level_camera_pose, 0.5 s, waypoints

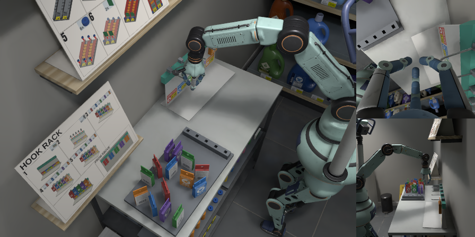R 61 1110 1057, -3 100 2, 1 -2 100, 19, tips 0 -18 147, 15 9 147, -15 9 147. Base. Camera 2184, 0 79 62, 100 0 0
R515777514497600502501498600019t500500500i500500500m500500500 B500500500

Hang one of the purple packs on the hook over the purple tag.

R498786468500600500497500600019
